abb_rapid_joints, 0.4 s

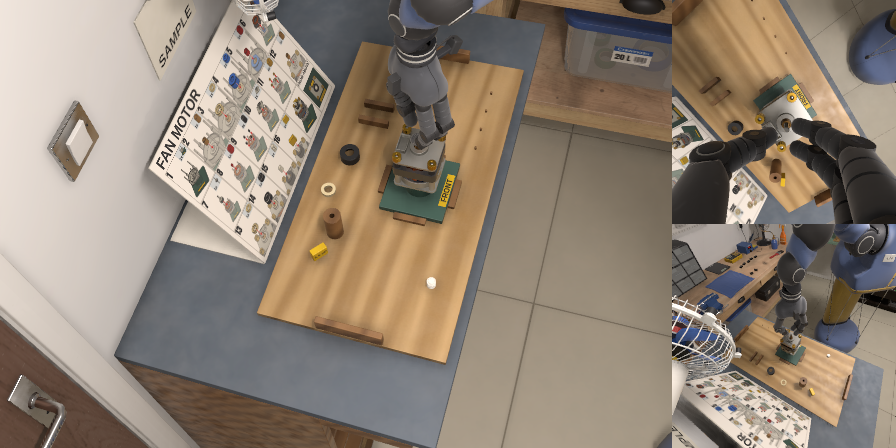R joints 0 130 -15 106 -64 33 7, 531 -739 207, 0 0 -100, -20 98 0, 15, tips 0 -19 177, 15 18 178, -15 18 178. Torso joints 574. Base. Camera 862 11 1330, -11 -49 -87, -92 37 -10
MoveAbsJ [0.0,129.5,-15.1,105.6,-63.7,33.5,7.1], vmax, fine, tool0;
g_MoveTo 15.2;
Set_thumb [0.0,-19.4,176.7];
Set_index [15.2,18.4,178.1];
Set_middle [-15.2,18.2,177.8];
Set_torso [573.5];
Set_base [0.0,0.0,0.0];

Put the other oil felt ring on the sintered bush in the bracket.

MoveAbsJ [-0.2,129.9,-14.9,105.2,-64.0,34.1,6.8], vmax, fine, tool0;
g_MoveTo 15.3;
Set_thumb [0.0,-19.5,176.7];
Set_index [15.2,18.2,178.1];
Set_middle [-15.2,19.0,177.8];
